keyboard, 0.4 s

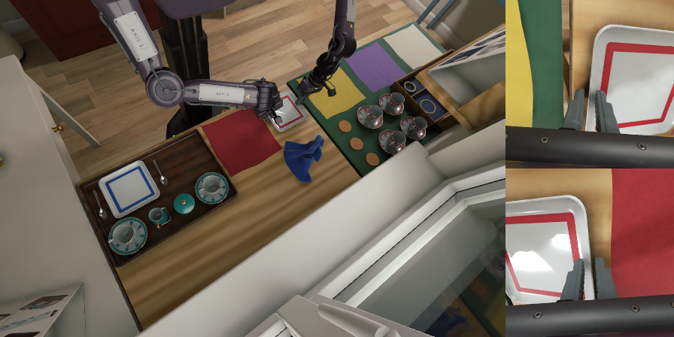R 171 866 563, 23 96 15, -82 28 -50, 13. L 310 867 651, -23 96 -14, -82 -27 -51, 13. Base. Camera 886, 11 93 35, 99 -12 0

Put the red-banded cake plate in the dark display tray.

R> d1 f3 w1 L> a1 f3 s1
